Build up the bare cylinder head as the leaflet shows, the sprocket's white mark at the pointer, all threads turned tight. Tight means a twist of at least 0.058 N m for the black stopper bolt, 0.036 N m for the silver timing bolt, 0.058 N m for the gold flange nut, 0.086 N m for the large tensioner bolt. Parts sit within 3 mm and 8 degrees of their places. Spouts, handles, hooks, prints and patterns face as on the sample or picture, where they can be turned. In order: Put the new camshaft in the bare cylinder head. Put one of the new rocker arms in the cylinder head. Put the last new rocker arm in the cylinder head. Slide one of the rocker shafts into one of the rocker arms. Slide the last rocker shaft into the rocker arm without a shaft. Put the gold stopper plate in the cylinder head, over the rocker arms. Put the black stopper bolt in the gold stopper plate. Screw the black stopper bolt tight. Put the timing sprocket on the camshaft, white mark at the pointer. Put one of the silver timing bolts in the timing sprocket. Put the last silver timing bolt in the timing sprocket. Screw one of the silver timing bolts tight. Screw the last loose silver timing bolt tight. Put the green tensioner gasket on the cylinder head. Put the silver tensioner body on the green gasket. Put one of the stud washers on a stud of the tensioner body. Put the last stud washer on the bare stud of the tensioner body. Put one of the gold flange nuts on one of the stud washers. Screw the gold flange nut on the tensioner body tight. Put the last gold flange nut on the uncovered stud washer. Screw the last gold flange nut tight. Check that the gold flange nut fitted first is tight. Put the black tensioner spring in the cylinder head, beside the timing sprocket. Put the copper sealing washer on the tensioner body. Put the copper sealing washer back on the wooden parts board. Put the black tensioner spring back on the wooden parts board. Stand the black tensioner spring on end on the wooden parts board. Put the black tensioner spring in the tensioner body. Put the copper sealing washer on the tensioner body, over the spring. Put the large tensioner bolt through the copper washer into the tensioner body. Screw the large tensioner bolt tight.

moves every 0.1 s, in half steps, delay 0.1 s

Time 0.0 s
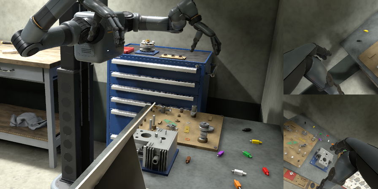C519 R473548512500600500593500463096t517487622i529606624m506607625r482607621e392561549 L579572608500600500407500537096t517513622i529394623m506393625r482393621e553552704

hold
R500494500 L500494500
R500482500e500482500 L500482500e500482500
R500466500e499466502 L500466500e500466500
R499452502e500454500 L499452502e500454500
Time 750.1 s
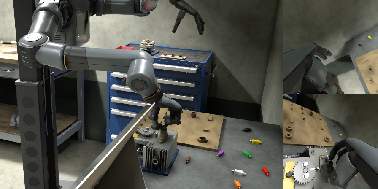C519 R525612473502600503580497560005t517531607i525562609m506544575r487540567e425556486 L555548595500600500400500509096t517513622i529394623m506393625r482393621e502528680

R502502501t500500501i500502500
R497502500499498502500t501501499i500497499
R496500502500510500500t501503498i499493497m500500497r500500497
R497500500500546500500t501506497i499491496
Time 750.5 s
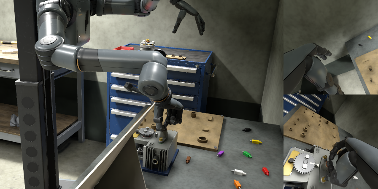C519 R526612473501600505562496579003t517533608i525561609m506544575r487540567e434557488 L555549595500600500400500509096t517513622i529394623m506393625r482393621e502528680

R500500497499582502500t501505498i500494497m500500497r500500497
R498500496500594500500t501506497m500500497r500500497
R497500498500588497500i500494497m500500497r500500497
R497500500501586498500t501507498i499493497m500500497r500500497e441500500
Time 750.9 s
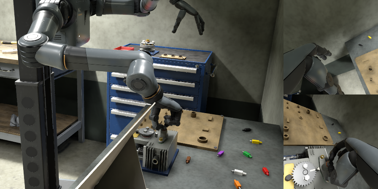C519 R526612473502600503591497541002t517533607i525559608m506544571r487540563e420554485 L555548596500600500400500509096t517513622i529394623m506393625r482393621e502528680

R499500502501584498500t501506498m500500497r500500497e458528512
R499500502501586498500
R499500502498592499500m500500497r500501498
R497500500498602499500
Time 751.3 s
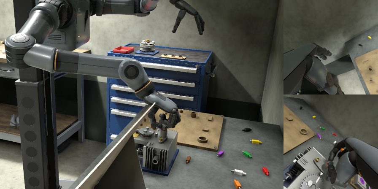C519 R525612473504600501598497480001t517533607i525559609m506544567r487540559e410557487 L555548595500600500400500509096t517513622i529394623m506393625r482393621e502528680

R497500500498606499500
R498500499500602500500t501505498i499494497m500501499r500501499
R500498500500564500500t500502499i500498499m500501500r500500499
Rt500499500i500501500m500500501r500499501
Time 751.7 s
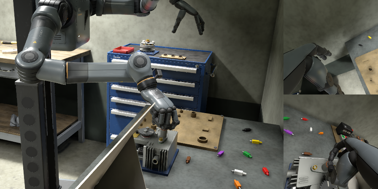C519 R525612473504600498558496419001t517533607i525558609m506544565r487542558e417571494 L555548596500600500400500509096t517513622i529394623m506393625r482393621e502528680

R500496497i500502500r500499501
R500496497500492500500t500498500i500503500
R501498498500456500500t500498500i500503500
R502502501499416502500
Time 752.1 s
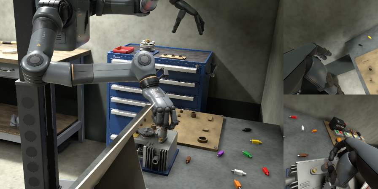C519 R525611473504600498551496414004t516531607i525560609m506544565r487541558e419572494 L555548595500600500400500509096t517513622i529394623m506393625r482393621e502528680

R502500501498396499500e451434465
R502498501501394498500i500501500m500499502r500500502
R501496498501402498500t501500500m500499505r500499505
R504496498500412500500m500500506r500499506e515446479
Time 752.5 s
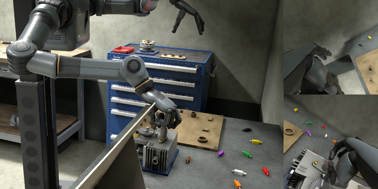C519 R525612473504600500594497466006t516530607i525562609m506544566r487541559e410560488 L555548595500600500400500509096t517513622i529394623m506393625r482393621e502528680

R504498498500414500500m500501506r500500505
R503498500501416498500r500500503
R502496501501420498500m500500503r500500502
R502496504501448498500
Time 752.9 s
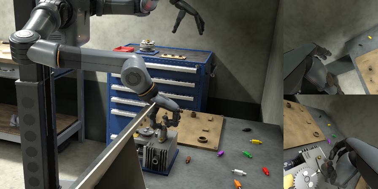C519 R526612473503600502596497529007t517530607i525563609m506544573r487540565e416553485 L555548596500600500400500509096t517513622i529394623m506393625r482393621e502529680

hold
hold
hold
hold
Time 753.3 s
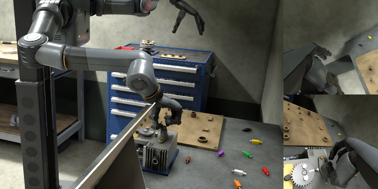C519 R526611473503600504586495550006t517530607i525563609m506544575r487540566e422555486 L555548595500600500400500509096t517513622i529394623m506393625r482393621e502529680

R498504496499538502500
R497508493499572502500t500501500i500498500e446484494
R497504500501558498500t500504500i499495500e460496498
hold
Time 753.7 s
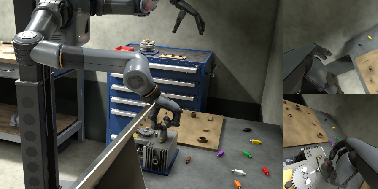C519 R526612472502600502596497526006t517530607i525562609m506544575r487540566e416553485 L555549595500600500400500509096t517513622i529394623m506393625r482393621e502529680

Ri500500499
Rt501500500i500497499
Rt501508496i499489494m500500498r500501499
Rt503516491i499483489m500500497r500500497
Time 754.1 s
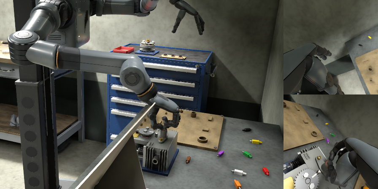C519 R526612473504600503599496516002t517533607i525560609m506544575r487540566e414554485 L555548595500600500400500509096t517513622i529394623m506393625r482393621e502529680

Ri499484490m500500497
R500500500500502500500t502515493i499485491m500500497r500500497
Rm500500497r500500497
R500502500m500500497r500500497
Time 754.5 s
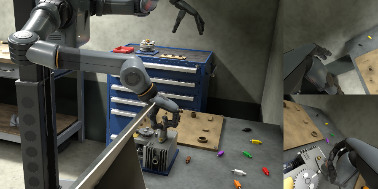C519 R526612473504600502599496516001t517533607i525558609m506544571r487540563e414554485 L555548596500600500400500509096t517513622i529394623m506393625r482393621e502529680

R500502500500502500500m500500497r500500497
R500502500500504500500t503516492i499484490m500500497r500500497
R498504499500528500500t503518490i498482488m500500497
R498504499500556500500t504520489i499481487m500500497r500501498e477510505
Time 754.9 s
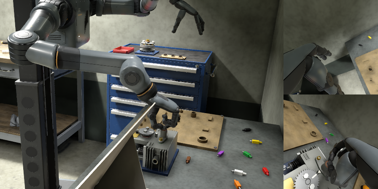C519 R526612473504600502599496514001t517533607i525558609m506544567r487540559e414554485 L555548596500600500400500509096t517513622i529394623m506393625r482393621e502529680

R497504500500572500500t504521488i499480486
R497504500500576500500m500501498r500501499
R500502500500554500500r500501499
R500502500500526500500t504518490i499482488
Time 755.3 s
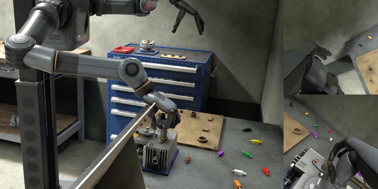C519 R525612472504600500595496468001t517534607i525558609m506544564r487541557e410558487 L555548596500600500400500509096t517513622i529394623m506393625r482393621e502528680

Rt501508497i499492496
Rt500499500i500501500m500499501r500499501
hold
R501502498t500498500i500502500
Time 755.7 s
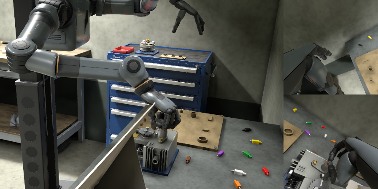C519 R525612472504600499590496457001t516533607i525558609m506545564r487542557e410561488 L555548596500600500400500509096t517513622i529394623m506393625r482393621e502528680

R501500498500498500500t500497500i500503500
R500498500500494500500
R502498501500468500500t500498500
R502498501500436500500t501500500i500502500m500500503r500500502
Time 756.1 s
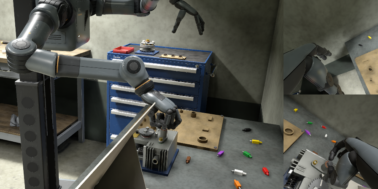C519 R525612472504600500591496459006t516530607i525561609m506544564r487541557e410560488 L555548595500600500400500509096t517513622i529394623m506393625r482393621e502528680

R501498498500420500500i500501500m500500506r500499505e514448480
R502498497500418500500m500499507r500499506
R504496498500418500500m500500506r500500506
R503496502500418500500
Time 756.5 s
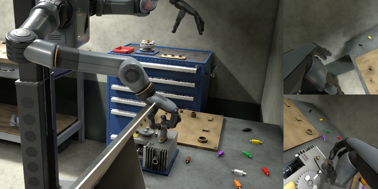C519 R525612472503600501599497510006t517530607i525563609m506543570r487540562e414552485 L555548595500600500400500509096t517513622i529394623m506393625r482393621e502529680

R502498504501440498500r500500502
R502498504501472498500
R499498502m500500501
Rr500500501
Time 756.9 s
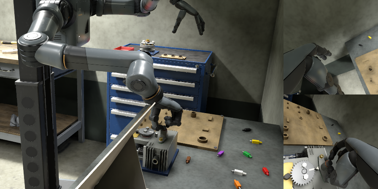C519 R526612473503600503586496550007t517530607i525563609m506544573r487540566e422554485 L555549595500600500400500509096t517513622i529394623m506393625r482393621e502529680

Rm500500501
hold
R500500500500494500500
R502500501500478500500
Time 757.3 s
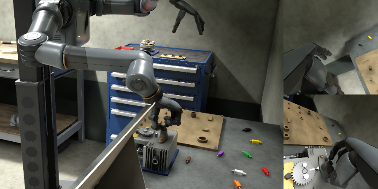C519 R526612473503600503586496550006t517530607i525563609m506543574r487540567e422554485 L555548596500600500400500509096t517513622i529394623m506393625r482393621e502529680

R503500502500470500500t500503500i500496499
R502502501500480500500t500504500i499495499
Ri500495500
Rt500499500i500499500
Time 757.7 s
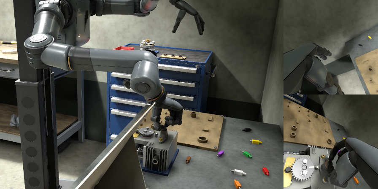C519 R526612473503600504577496563003t517532607i525560609m506543574r487540567e427556486 L555548595500600500400500509096t517513622i529394623m506393625r482393621e502529680

Rt501507496i499492495m500500499r500500498
Rt503516492i499485490m500500497r500500497
Rt504520489i499482487r500500497
R500500500500502500500m500500497r500500497
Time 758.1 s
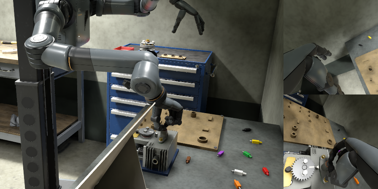C519 R526612473502600504577496563001t517533606i525558608m506544573r487540565e427556486 L555548596500600500400500509096t517513622i529394623m506393625r482393621e502529680

Rt504521489i499480487m500500497r500500497
R500502500500502500500m500500497r500500497
R500502500500512500500m500500497r500500497
R498502499500540500500m500500497r500500497
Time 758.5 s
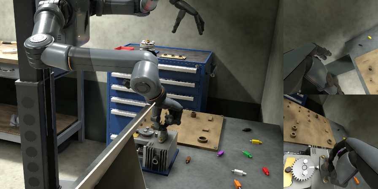C519 R526612473503600504578496563001t517534607i525558609m506544569r487540561e427556486 L555548596500600500400500509096t517513622i529394623m506393625r482393621e502529680

R498504496500566500500
R498504496500578500500m500500497r500501498
R498504499500568500500
R500504500501540498500
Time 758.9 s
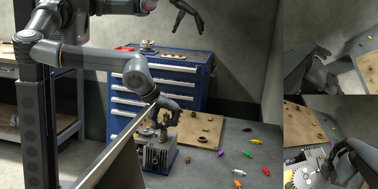C519 R526612473503600502596496527001t516534607i525558609m506544566r487541558e417552484 L555548596500600500400500509096t517513622i529394623m506393625r482393621e502529680

R501504498503516500500t504514493i499486491m500501499
Rt502503499i500496498m500500501
R501504498500502500500t502499500i500501500
R501502498t501498500i500502500
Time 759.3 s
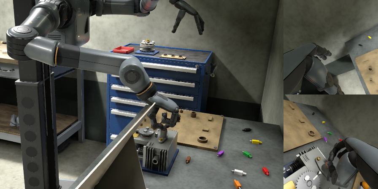C519 R526612473504600502600496508001t514534607i525558609m506544564r487541557e413550484 L555548596500600500400500509096t517513622i529394623m506393625r482393621e502529680

R501500498500498500500t501498500i500503500
R500498500500496500500t500497500i500503500
R500498500500486500500i500503500
R500498500499458502500t501498500m500500501r500499501
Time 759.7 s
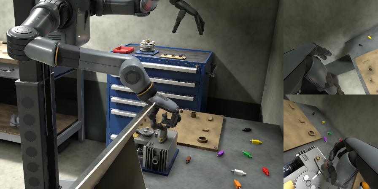C519 R526612473504600502599496509005t515531607i525561609m506544565r487541557e413550484 L555548595500600500400500509096t517513622i529394623m506393625r482393621e502529680

R503498500499432502500t501500500m500500505r500499505
R503500502500436500500t502500501m500500506r500499506
R502500504501464498500m500500506r500499506
Rt501500500m500500504r500500504
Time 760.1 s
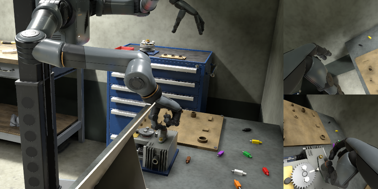C519 R526612473503600503589496546007t516530607i525563609m506543570r487540562e421553485 L555548595500600500400500509096t517513622i529394623m506393625r482393621e502529680

Rm500500503r500501503
hold
Rr500500501
R501502498500504500500
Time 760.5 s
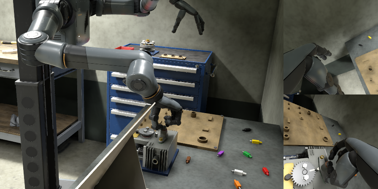C519 R526612473503600504586496550007t517530607i525563609m506543574r487540566e422553485 L555548596500600500400500509096t517513622i529394623m506393625r482393621e502529680

R501502496500530500500
R496502495499562502500i500499499
R494500501500558500500t500504500i499495499
R497498505501528498500
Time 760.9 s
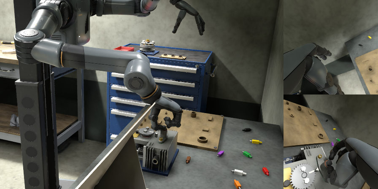C519 R526612472502600502595497530007t517530607i525563609m506543574r487540566e417551484 L556549595500600500400500509096t517513622i529394623m506393625r482393621e502529680

R502500501t500504500i500495500
Rt500503500i500501500
Rt501502498i500496498
Rt502511494i499489493m500500498r500500498
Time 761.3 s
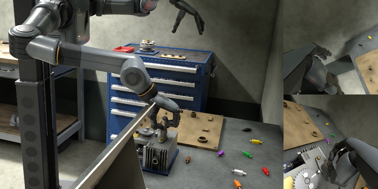C519 R526612473503600502598496518002t517533608i525559609m506543574r487540566e415549484 L555548596500600500400500509096t517513622i529394623m506393625r482393621e502529680

Rt503518490i499482488m500500497r500500497
Rt503515493i499485491m500500497r500500497
R500500500500502500500t502510495i499489494m500500497r500500497
R500502500t501508496i499491495m500500497r500500497
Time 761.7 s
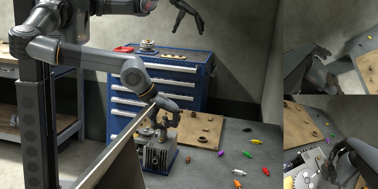C519 R526612473503600502598496518001t517533607i525559608m506544572r487540564e415549484 L555548596500600500400500509096t517513622i529394623m506393625r482393621e502529680

Rt502508496m500500497r500500497
R500502500500502500500m500500497r500500497
R498502499500522500500m500500497
R498502499500550500500t502510496i499491495m500500497r500501498
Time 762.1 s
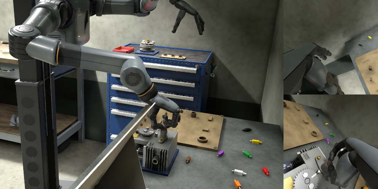C519 R526612473503600502599496516001t517533607i525558608m506544568r487540560e415549484 L555548596500600500400500509096t517513622i529394623m506393625r482393621e502529680

R497502500500568500500t503513494i499488493m500500497r500501498e477516505
R497502500500576500500t504515492i499486491m500501498
R500502500501562498500t506517491i499484489r500501499
R500502500500532497500t507519490i499482488m500501499
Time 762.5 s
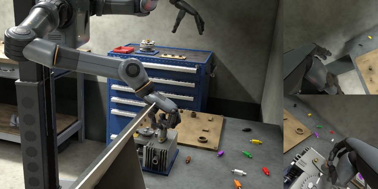C519 R525612472503600501596497472001t514533607i525558608m506544564r487541558e411552485 L555548596500600500400500509096t517513622i529394623m506393625r482393621e502529680

R499502504498510499500t504510496i499491495
R501502506500504500500t500499501i500501501m500499500r500499500
R500500507t501497501i500502501m500499501
R498500506500498500500t501496500i500504500
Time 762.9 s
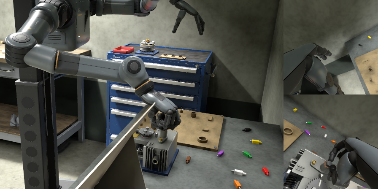C519 R525612471505600500591496458000t513535606i525556608m506545564r487542557e411556486 L555548595500600500400500509096t517513622i529394623m506393625r482393621e503529680

R500500503t501496500i500503500
R502498501500496500500i500502500
R502498501500478500500t500498500
R500498500500446500500i500501500
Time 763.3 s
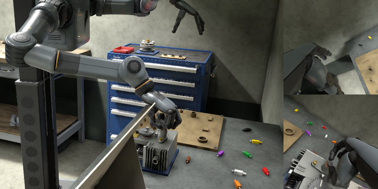C519 R525612472505600500591496459005t513530607i525560608m506544564r487541557e411555486 L555548595500600500400500509096t517513622i529394623m506393625r482393621e502529680

R501498498500426500500t501499500
R502498497500424500500t501500500i500501500m500500503r500500503e527464490
R504498498500426500500t502501501m500500506r500499505
R502498501500422500500t502501501m500500506r500499506
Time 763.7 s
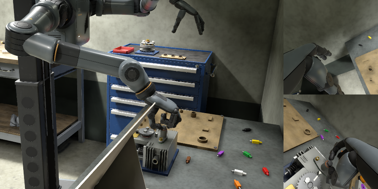C519 R526612472504600501600496505007t514529607i525561608m506544565r487541558e414546483 L555548596500600500400500509096t517513622i529394623m506393625r482393621e502529680

R502496504500426500500i500501500m500500506r500500505
R502496504501454498500t502500500m500500504r500500504
Rm500500503
Rr500500502
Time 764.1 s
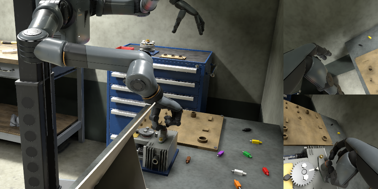C519 R526612473503600504587495550006t516530608i525562608m506544573r487540565e422552484 L555548595500600500400500509096t517513622i529394623m506393625r482393621e502529680

Rm500500501
hold
hold
R500502500499518502500
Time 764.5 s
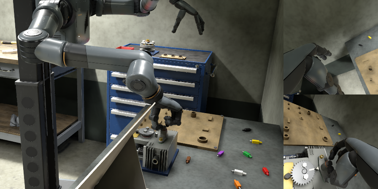C519 R526612473503600504586495550006t517530607i525563609m506544574r487540567e422552485 L555548596500600500400500509096t517513622i529394623m506393625r482393621e502529680

R497504500499540502500t500501500i500499500
R496502502500538500500t500504500i500496500
hold
Rt500504500i500496500
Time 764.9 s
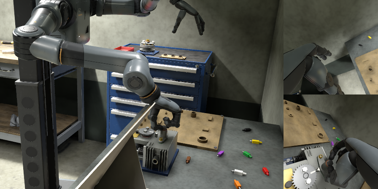C519 R526612473503600503595496532004t517531607i525561609m506544575r487540567e418549484 L555548595500600500400500509096t517513622i529394623m506393625r482393621e502529680

Rt500499500i500499500
Rt501507496i499492495m500500498r500500498
Rt503516491i499485490m500500497r500500497
Rt503520489i498482488m500500497r500500497
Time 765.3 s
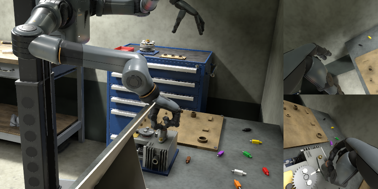C519 R526612473503600503595496531001t517534607i525559608m506544573r487540565e417548484 L555548595500600500400500509096t517513622i529394623m506393625r482393621e502529680

Rm500500497r500500497
R501500498500502500500t504521489i499480487m500500497r500500497
Rm500500497r500500497
R501502498500502500500t504521488m500500497r500500497
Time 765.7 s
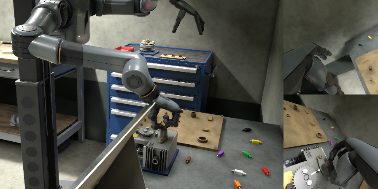C519 R526612473503600503595496530001t517534607i525558609m506544569r487540561e417548484 L555548596500600500400500509096t517513622i529394623m506393625r482393621e502529680

R501502498500504500500m500500497r500500497
R500504497500526500500
R498504499500554500500m500500497r500501498e470500501
R498504499500572500500e465540512
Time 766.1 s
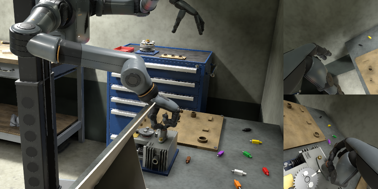C519 R526612473503600502598496517001t516534607i525558609m506544566r487540558e416547483 L555548596500600500400500509096t517513622i529394623m506393625r482393621e502529680

R500504497500580500500
R500504497500584500500m500501499r500502499e488568524
R501504496501568498500
R502504494501534498500
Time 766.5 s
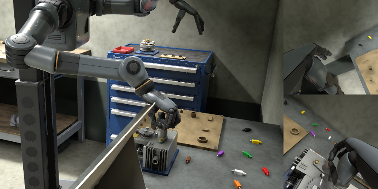C519 R525612473504600500592496462000t511535607i525558609m506544564r487542557e411557487 L555548596500600500400500509096t517513622i529394623m506393625r482393621e502528680

R500504493500512500500t506510495i499491494
Rt502500500i500501500m500499500r500499501
R500502493t502499500i500502500
Rt502498500i500503500
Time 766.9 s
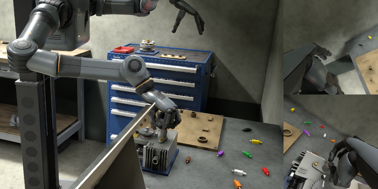C519 R525612473504600499588496453001t511534607i525558609m506544564r487542557e411561488 L555548596500600500400500509096t517513622i529394623m506393625r482393621e502528680

R501500498500498500500t500497500i500503500
R499498502500496500500t500496500i500503500
R499498502500474500500
R502500501500440500500t502498501m500500505r500499504
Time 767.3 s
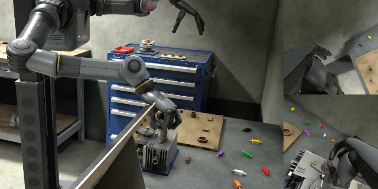C519 R525612472504600500590496456006t511530607i525562609m506544564r487542557e411560488 L555548595500600500400500509096t517513622i529394623m506393625r482393621e502528680

R501500498500420500500t504500501m500499507r500499505
R501498498500420500500t504500501m500499507r500499506
R503498500500422500500t503501500m500500506r500499505
R504496501500418500500m500501504r500500504
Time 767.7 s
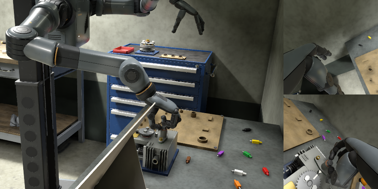C519 R525612472503600501599497510006t515529608i525562609m506543571r487540563e413550484 L555548595500600500400500509096t517513622i529394623m506393625r482393621e502528680

R503496502501424498500t501500500m500501503
R502496504501454498500t501500500
Rr500500501
hold
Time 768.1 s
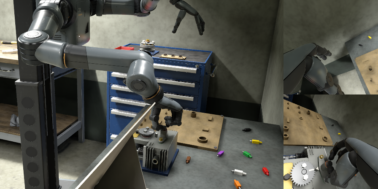C519 R526612473503600503586496551006t517530608i525562609m506544575r487541566e422553485 L555549595500600500400500509096t517513622i529394623m506393625r482393621e502528680

hold
hold
R500502500500526500500
R498502499500552500500
